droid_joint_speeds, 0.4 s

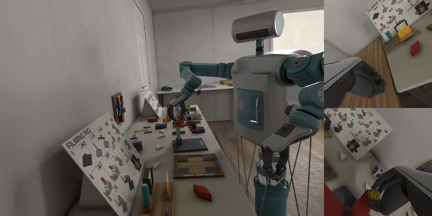R joints 109 47 -109 132 50 -79 97, 461 -172 166, 2 0 -100, 100 -10 2, 22, tips 15 28 124, 25 64 125, 6 66 125. L joints 53 105 -62 118 76 -36 26, 407 482 154, 0 1 -100, -100 -1 0, 0, tips 14 -44 124, 24 -51 125, 6 -53 125. Torso joints 290. Base. Camera 797 906 454, -22 -96 -19, -97 24 -8

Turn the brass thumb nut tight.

[0.01, -0.70, 0.03, -0.53, 0.77, -0.94, 1.74, 0.92, 0.000, 0.000, 0.000, 0.000, 0.000, 0.000, 0.000, 0.000, 0.000, 0.00, 0.00, 0.00, 0.00, 0.00, 0.00, 0.00, 1.00, 0.000, 0.000, 0.000, 0.000, 0.000, 0.000, 0.000, 0.000, 0.000, 0.000, 0.000, 0.000, 0.000]
